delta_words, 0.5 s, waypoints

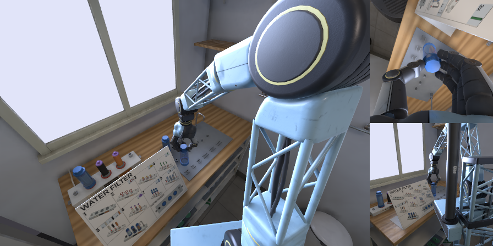R -4 609 523, -4 100 1, -95 -4 32, 35, tips 0 -27 175, 30 22 177, 0 31 179, -30 22 177. Base. Camera 1636, 0 64 77, 100 0 0

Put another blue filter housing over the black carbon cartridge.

R left 37 up 68 away 13 ccw 11 close 14t500508497i500501500m500487497r500500500 B501500500
